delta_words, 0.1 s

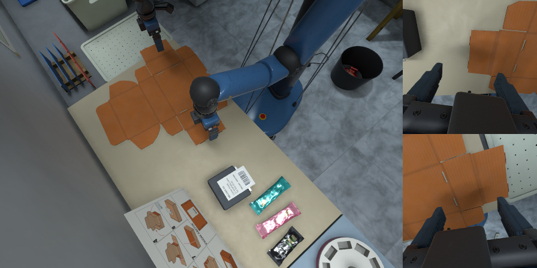R -231 722 682, 0 100 0, -41 0 91, 94. L -16 695 276, 0 100 0, -41 0 91, 94. Base. Camera 1617, -5 94 33, 100 5 0

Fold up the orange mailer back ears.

R right 1 up 1 tipaway 0 L right 1 tipaway 0 B530484517
